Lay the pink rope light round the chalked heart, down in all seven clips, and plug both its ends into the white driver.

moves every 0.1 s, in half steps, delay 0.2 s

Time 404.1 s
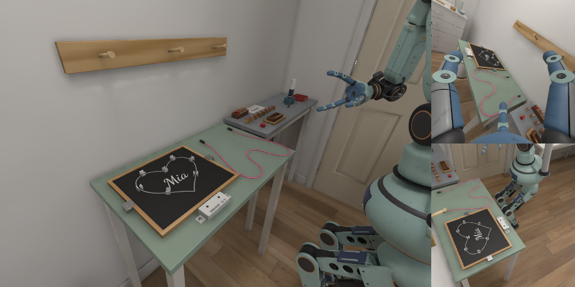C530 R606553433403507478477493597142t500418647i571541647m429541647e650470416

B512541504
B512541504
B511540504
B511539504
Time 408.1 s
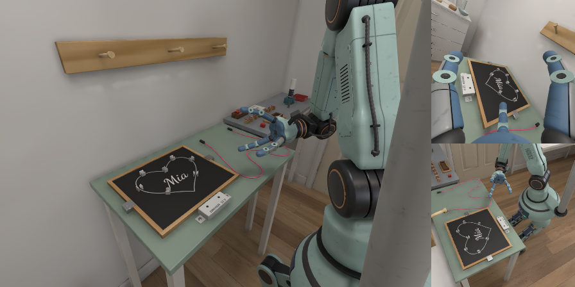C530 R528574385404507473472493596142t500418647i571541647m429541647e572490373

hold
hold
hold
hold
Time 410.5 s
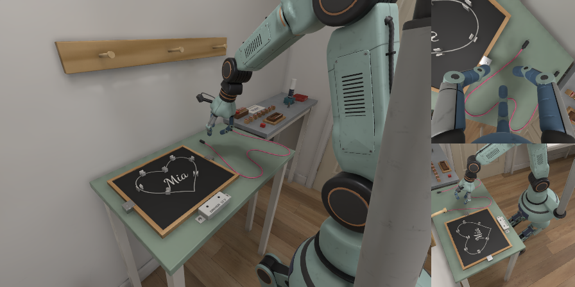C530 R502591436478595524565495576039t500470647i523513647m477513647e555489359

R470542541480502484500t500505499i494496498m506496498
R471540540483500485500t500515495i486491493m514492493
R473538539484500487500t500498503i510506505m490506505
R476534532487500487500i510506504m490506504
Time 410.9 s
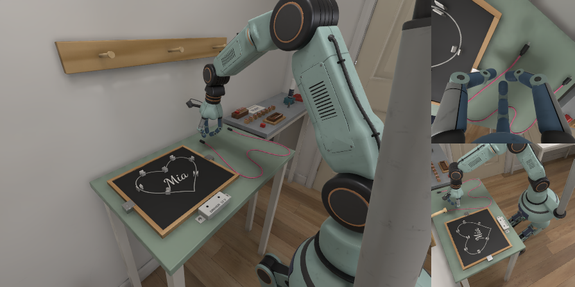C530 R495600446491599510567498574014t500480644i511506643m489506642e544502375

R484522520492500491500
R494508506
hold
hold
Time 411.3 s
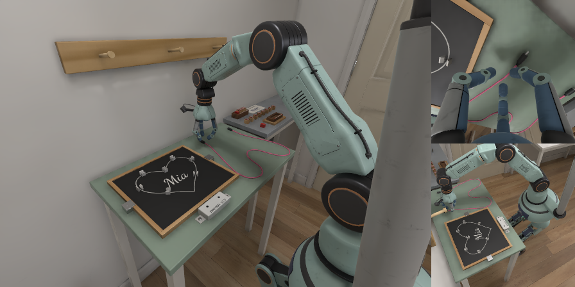C530 R492605450498600504567499574031t500476647i520512646m480512646e538510383

R506510513500528500500t500501499i499500500m501500500
R514522525498552501500t500509497i490494496m509494496
R511536521498544501500t500503500i497498500m503498500
R507544510500524500500t500510496i488493494m512493494
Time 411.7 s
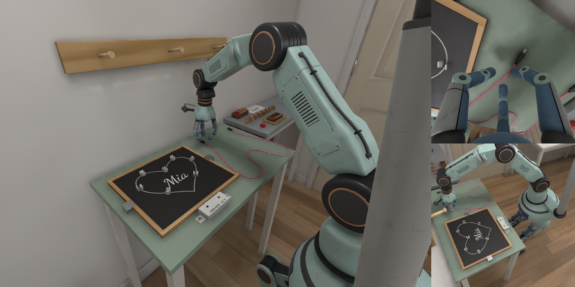C530 R494608454498600503582500557023t500481645i516510645m483510645e538512385

R501542502500510500500t500498501i502501502m498501502
R500532500i503502502
R500516500
Rt500498501
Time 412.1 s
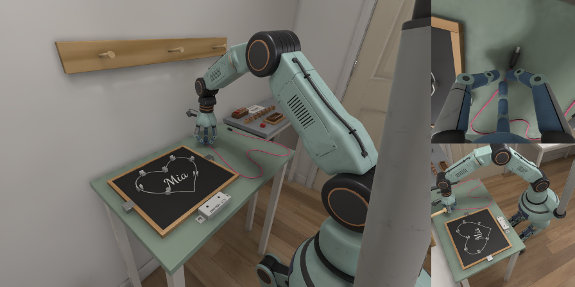C530 R494615455498600503586500551019t500482645i515508645m485509645e537516388

Ri503501501
R500502500i503501501
Ri504501501
R500506500i504502502
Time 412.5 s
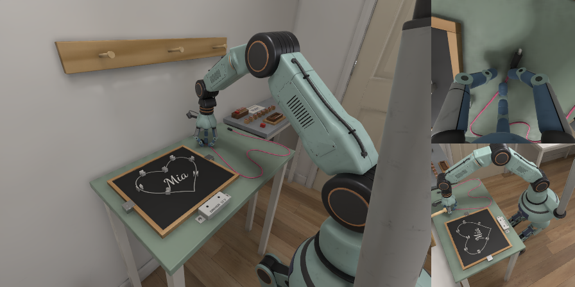C530 R494616454498600503586500551023t500480646i516509646m483510646e537516388

R500510500i504502502
R500500500i505502502
hold
Ri505502502
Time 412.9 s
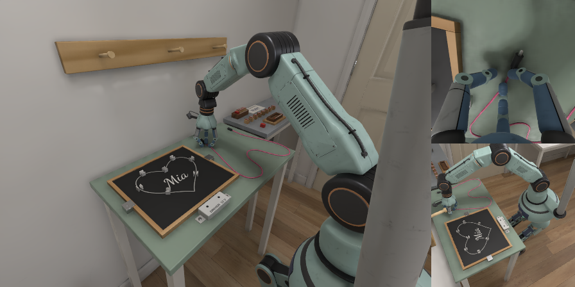C530 R494616454498600503586500551024t500480646i517510646m483510646e537516387

Ri504502502
hold
hold
hold
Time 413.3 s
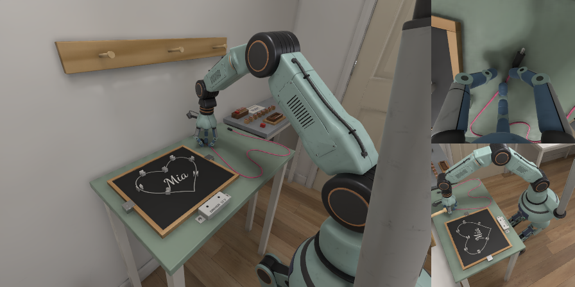C530 R494616454498600503586500551025t500480646i518511647m483510646e537516387

R498504501t500505500i496497500m504498500
R498506501i495497500
Ri495497499m504498500
Rt500505500i499499499m504498500
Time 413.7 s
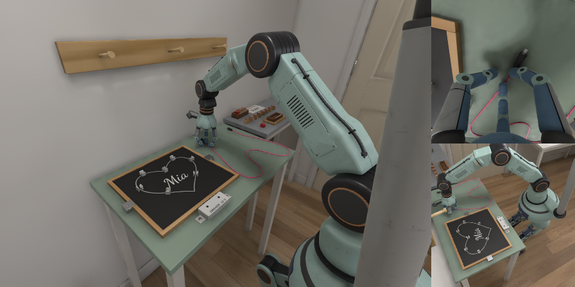C530 R494616455498600504586500551019t500484646i516510647m485508647e537516388

Rm504498500
Rt500504500m504497500
Rt500505500m504497500
Ri501500500m504497500
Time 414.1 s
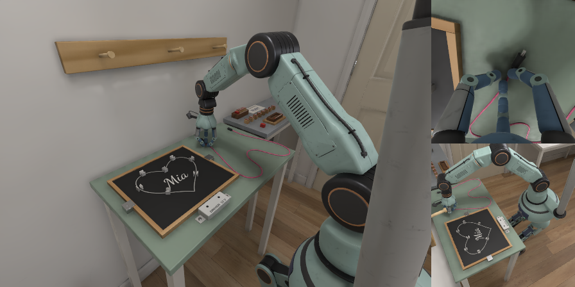C530 R494616455498600504586500551012t500488646i516509646m490506647e537516388

Rt500505500m505498500
Rt500505500i501501501m505498500
Rt500505500m505497500
Rt500506500m506496499
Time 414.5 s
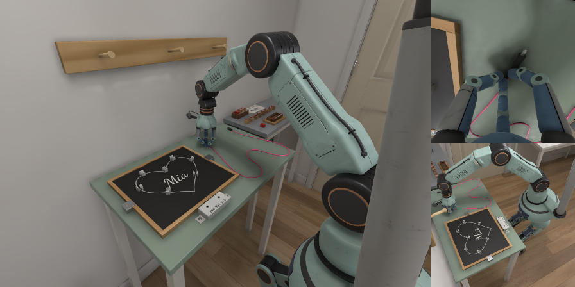C530 R494616454498600504586500551006t500493647i516509646m493505648e537516388

Rt500506499m506495498
Rt500509495i492495497m511492493
Rt500518489i481489489m522485483
Rt500525482i471483480m532479471
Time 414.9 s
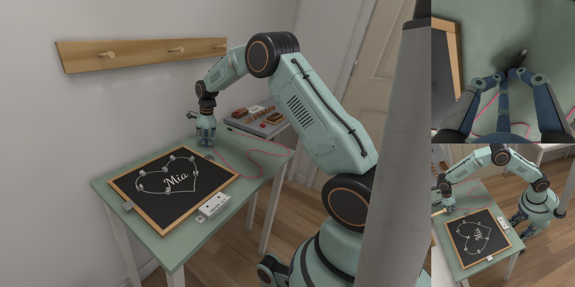C530 R494616454498600504586500551002t500496648i514508645m495506649e537516388

Rt500526481i475486481m532478469
R500502500
Rt500525482i478488483
hold
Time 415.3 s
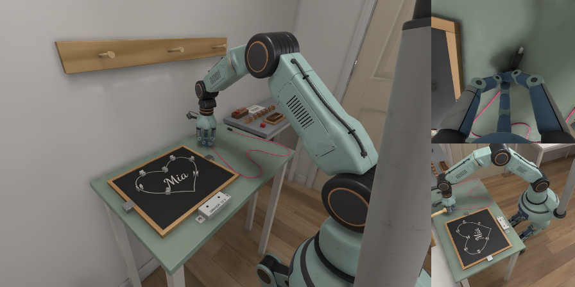C530 R494617454498600503586500551000t500497646i507504642m497507648e537516388

hold
R500486500
R500470500
R500464500
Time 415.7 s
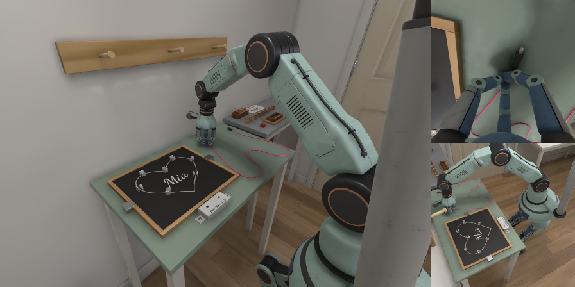C530 R494615454498600503586500551000t500497646i507504642m497507648e537516387

R500470500
R500482500
Rt500523482i479488483m529479470
Rt500517487i485492489m523482478
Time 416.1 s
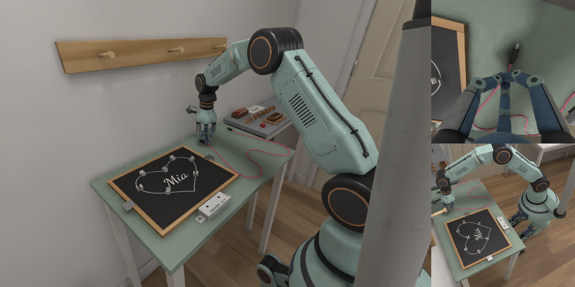C530 R494609454498600503586500551000t500497646i507504642m497507648e538513386

Rt500511492i492496495m516487486
R497502499500496500500t500504496i500502500m507492493
R493500493499472498500t500500499i505505503m502496498
R487500484499446498500
R484500479499434498500m503496498
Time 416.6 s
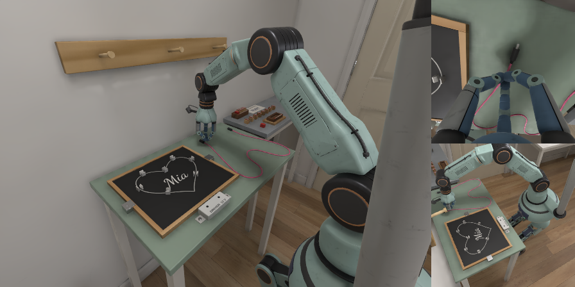C530 R493609453498600503578500563000t500495646i511506644m496506647e538513386

R481500479496430498500i501501500
R480500480496432498500t500498500i500500502m499499500
R475500480496432501500i500500502
R465500482495432503500
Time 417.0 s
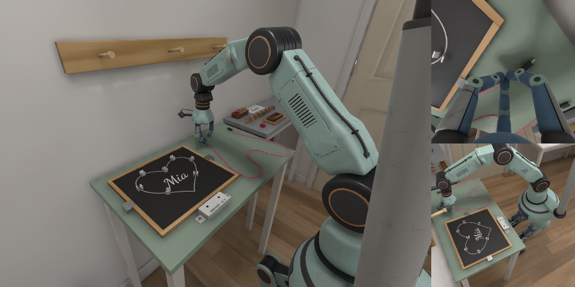C530 R489609449499600501543500590003t500494646i512508645m496506647e536514384

R453502483494432506500i497498501
R442502485492434510500t500501500i496497500
R434502486493436514500t500497500i496497500
R430502481493442514500t500496500i495497500
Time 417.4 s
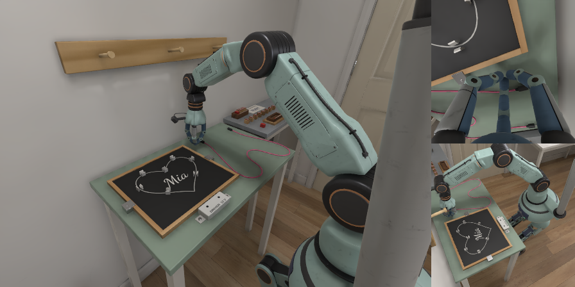C530 R478609445495600495487505599002t500492646i510506647m494506647e532517385

R431504471491448515500t500497500i495497500m501499500
R439504461491460515500t500497500i495497499
R445502452492472513500t500507496i488493492m512493492
R448502446490480511500t500517490i478488482m523487481
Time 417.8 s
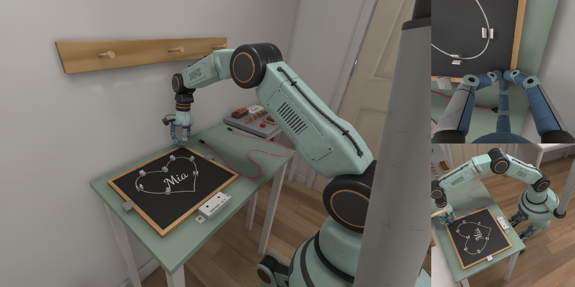C530 R463610437488598486453507588002t500488646i507504648m494505648e527523386

R451504443491486508500t500524485i471484473m531484472
R455502441493488504500t500516491i478489482m523488481
R455500438495488503500t500509495i485493489m515493489
R455500438498490501500t500502499i494497496m507497496
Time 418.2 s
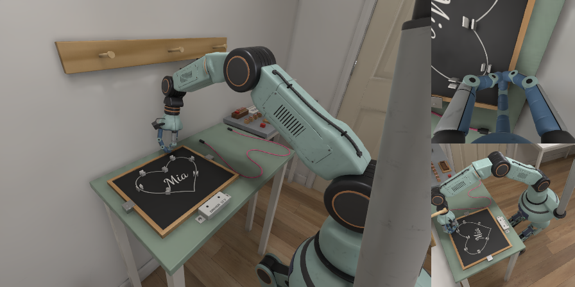C530 R454610426486597480444509582000t500493644i506502645m496503646e522524383

R455500438499490498500t500498501i499500499m501500499
R454500437499490498500
R457500437498490501500t500499500
R457500437499490503500
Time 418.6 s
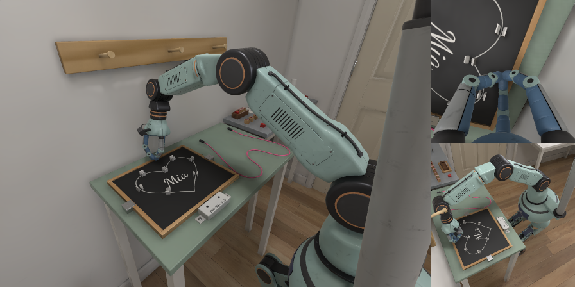C530 R444610413488597478438510577000t500490645i508503646m494504646e518525377

R457500437501486502500t500504497i493496495m507496495
R459500434502472503500t500513492i482490486m518490485
R465502435503458505500t500516491i479489484m521488483
R471502438504446507500t500509496i487494491m513493491
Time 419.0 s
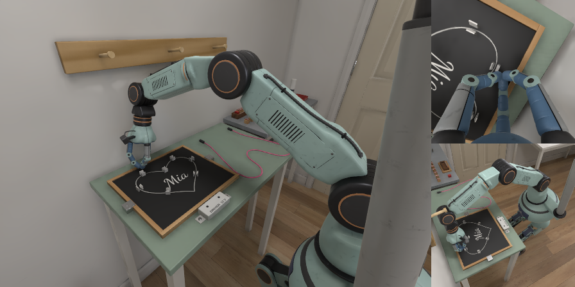C530 R434610397490597477425508565000t500492644i507501644m496503644e513526371

R476500441505438508500t500501500i496498498m504498498
R484500446504434507500t500498501i500501500m500500501
R491502449505432504500m500499500
R500502452503432501500i499500499m501499499
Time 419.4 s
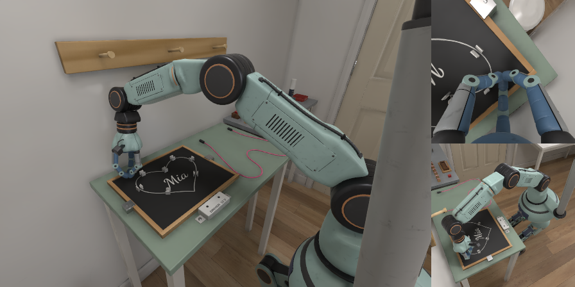C530 R430610386495597477405502530000t500491645i508502645m495503645e509527366

R507500452501432497500
R515498457498434494500t500509495i488493492m512493491
R522500460499434491500t500517489i477488482m522487481
R529500460498432489500t500519488i476487480m524486479
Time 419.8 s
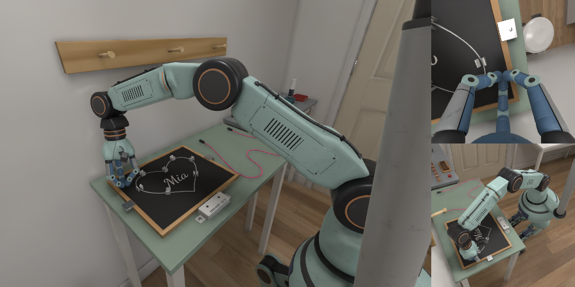C530 R432611376507598479402503480000t500491644i508502645m495503645e505528361

R535500463497432488500t500512493i484491488m516491487
R545498466496432491500t500505498i492496495m508495495
R552498471498434494500t500498501i500501500m499500500
R560498475498438497500t500497501i501501501m499500501
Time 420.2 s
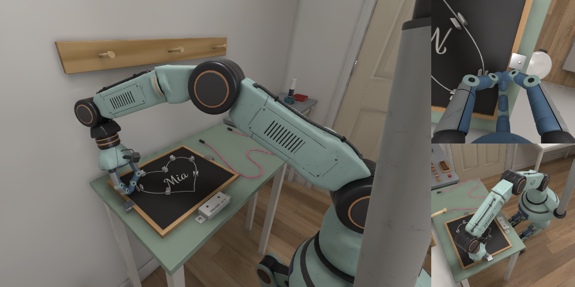C530 R441611367525596488429509430000t500492644i507501644m495503644e505526355

R566498481499442498500m499500500
R572498489499448498500
R573498495500456500500t500509495i488494492m511493492
R574498500498464501500t500518489i478488482m521488482
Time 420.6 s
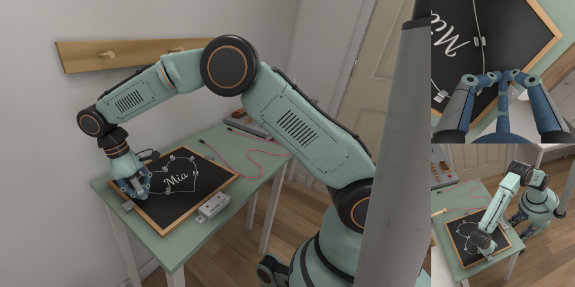C530 R456611364529596499464510407002t500489645i508502645m494503645e512514351

R575498506499470503500t500522487i475486477m525486477
R577498512498472504500t500515491i482490485m518489485
R576498517496474505500t500508496i489494493m510493493
R571498525495476508500t500501500i497499499m502498499
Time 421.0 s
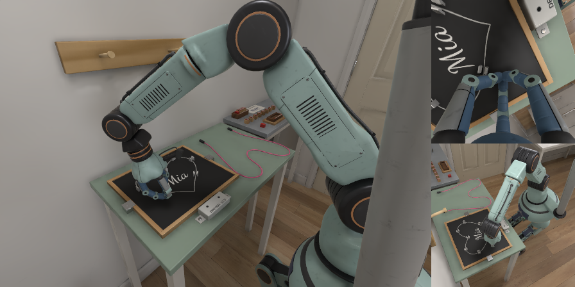C530 R473611366525597504486508401000t500492643i507501643m496502643e524503350

R568496532497478509500t500497501i502502501m497501501
R567496537497480509500m498500501
R567496540495480510500
R567496537493484512500t500504498i494497497m506496497
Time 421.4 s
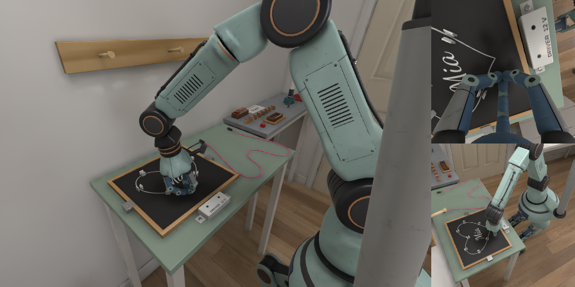C530 R488611373517598505502505400002t500489645i509503644m493503644e538494351

R568496535493488512500t500514493i482491489m518490488
R571496535492492513500t500522486i474486478m526485477
R571494532489496512500t500515491i480490485m520489484
R570494531490500514500t500508496i488494493m512493492
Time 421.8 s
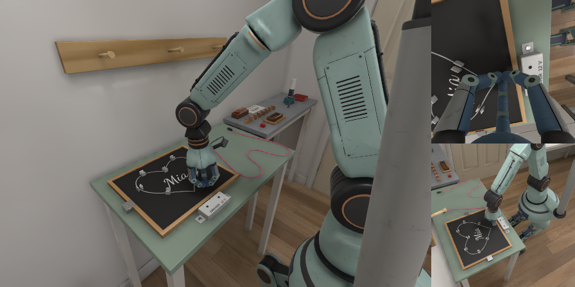C530 R500610380508600501510500400000t500492644i506501643m495502643e550489351

R570496531493502514500t500501499i497498498m504497498
R572498530496502517500t500497501i502501501m499500501
R569502529500500514500m499500501
R562518529501494509500m499500500
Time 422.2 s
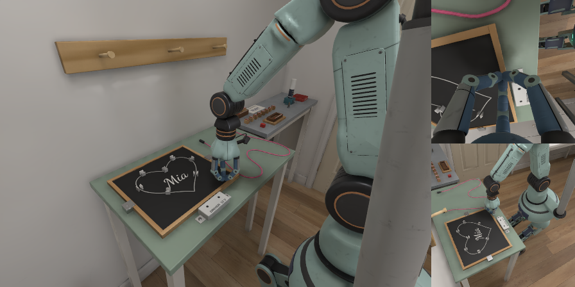C530 R516609386496600495510496401000t500490644i508501644m495502644e560485348

R552534526501488504500t500504498i495498497m505497497
R529526515500490500500t500514492i483491488m517490487
R510510505t500522486i474486478m526485476
Rt500516491i481490486m520489484
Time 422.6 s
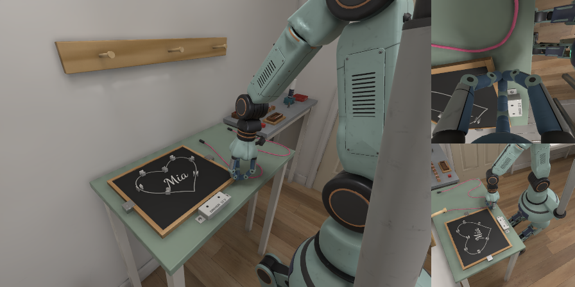C530 R526614392492600495516496401000t500491644i507501643m495501644e561485349

R500500500t500508496i489495493m512493492
Rt500501499i497499499m503498498
Rt500497501i502502502m498500501
hold
hold
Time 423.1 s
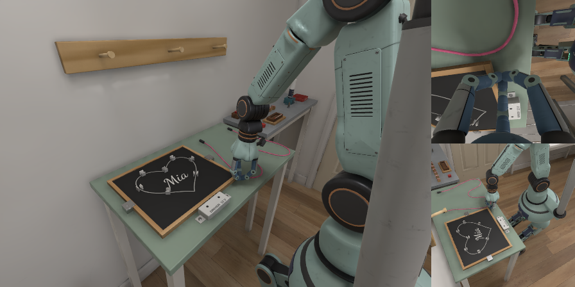C530 R526614392493600495516497401001t500489645i508502644m494502644e561485350

Rt500506497i493496495m508496495
Rt500516491i481490485m519489485
Rt500521486i474486478m526486477
Rt500514492i482491487m518490486
Rt500507496i491495494m510495493
Rt500499500i499500500m502499500
Rt500497501i502502501m499501501
Ri502501501m499501501
hold
Rt500507497i493496496m507496495
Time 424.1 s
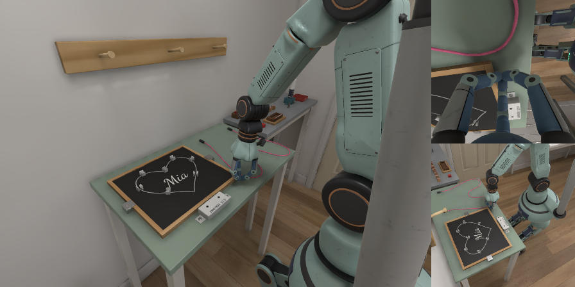C530 R526614392493600495516497401002t500488644i509502644m494503644e561485350

Rt500516492i481490487m519489486
Rt500522487i474486479m525486478
Rt500514492i482491487m518490486
Rt500507496i490495494m510494493
Rt500500499i498500500m502499500
Rt500497501i502501501m498501501
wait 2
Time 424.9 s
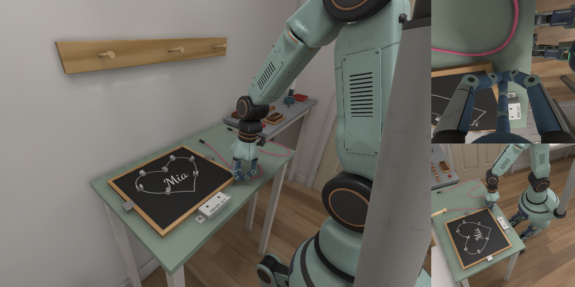C530 R526614392493600495516497401001t500489644i509501644m494503645e561485350

Rt500507497i493496495m507496495
Rt500516491i481490486m519489485
Rt500522487i474487479m526485478
Rt500514492i482491488m518490487
R500498500t500509495i488494492m511493492
R500480500t500503497i494497495m505496495
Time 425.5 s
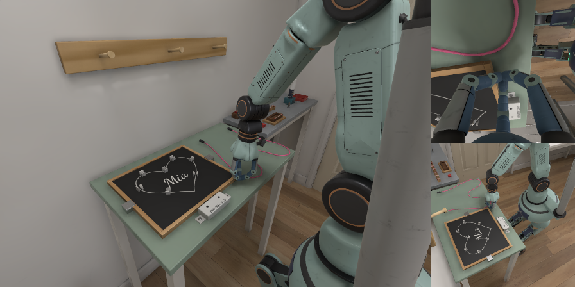C530 R526614392493600495516497401000t500492644i507500643m497502643e561485350

R498458501500502500500t500492501i506504501m492503501
R495452510499520498500t500483502i517510503m480510503
R490460521498542497500t500483502i519511504m479511504
R485474529497558495500t500489502i513509503m485509503
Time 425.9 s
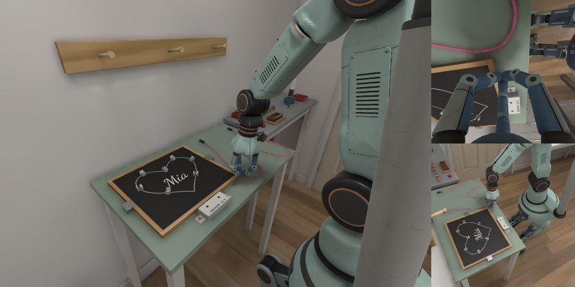C530 R526607392493600496510496401010t500485645i512503644m490505644e564484345

R486488530495566496500i505505501m494504501
R486498530495566496500i500502500
R485500531497566495500t500501500i499501500m501500500
R485500531497568495500i498500500
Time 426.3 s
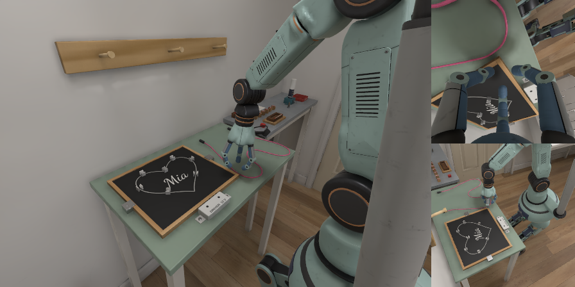C530 R523604399493600495459493409038t500474647i524512646m476513647e562485348

R486500533497568495500m502499500
R486498533497566495500t500501500
R485500531498566494500i499500500
R486500530498566494500t500501500i499500500m501500500
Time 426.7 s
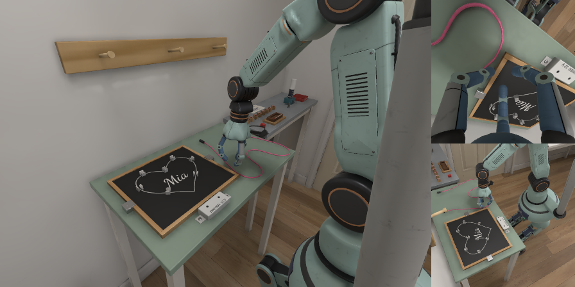C530 R520603406494600495423493436035t500475646i523512646m477513647e559487353

R486500530498566497500m501500500
R486500530498566497500i499500500
R485498531499568496500i499500500
R485498531499566496500m501500500
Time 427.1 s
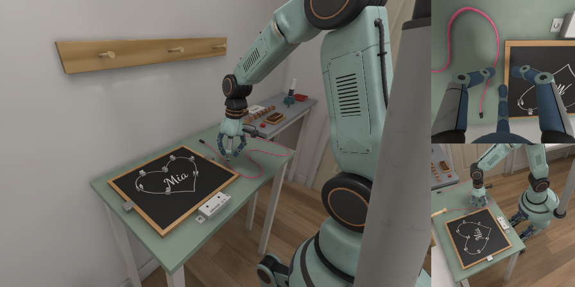C530 R516603413496600496401495487033t500476646i522512646m478512646e556489358

R485500531499566496500
R485500531499566496500
R485500531499566496500
R486500530501568497500
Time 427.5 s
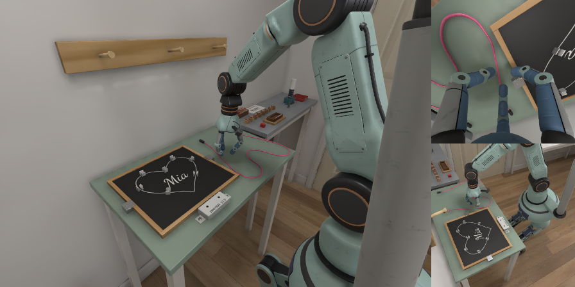C530 R513603419497600497405498531033t500476646i521512646m479512646e553491362

R486498530501568497500
R485498531501566497500
R486500533501566497500
R487500532501566497500
